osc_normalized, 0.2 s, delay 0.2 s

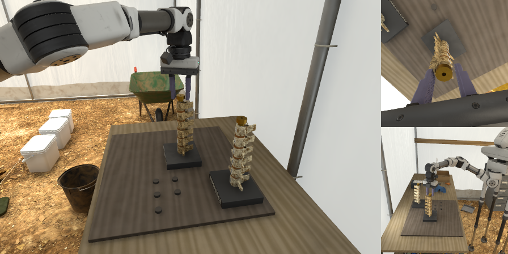R 797 -200 250, 0 0 -100, -57 82 0, 36. Base. Camera 293 -732 502, 64 62 -45, 70 -72 0

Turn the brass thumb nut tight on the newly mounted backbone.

[0.000, 0.003, 0.002, 0.000, 0.000, 0.650, 0.35, 0.000, 0.000, 0.000]
